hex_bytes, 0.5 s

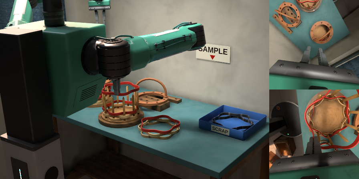R -107 576 1661, 0 100 -1, 53 1 85, 2. L -192 305 2012, 1 100 0, -100 1 2, 24. Base. Camera 746, -1 32 95, 100 4 0

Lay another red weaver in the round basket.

8047FDAAD8008007F2FFF800800800800800800C8B800800800
